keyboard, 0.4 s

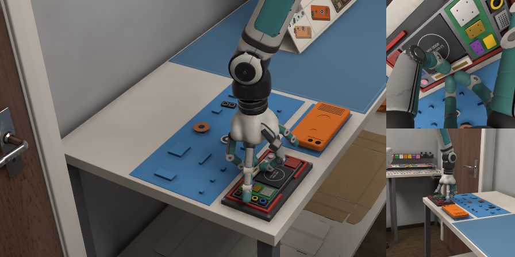R 84 851 1079, 5 100 -3, -83 6 55, 11, tips 0 -13 133, 108 -35 134, 7 11 133, -8 11 133, -105 -34 135. Base. Camera 874, -4 57 82, 100 6 0

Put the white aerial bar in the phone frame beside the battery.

> a1 f2 w1 x4
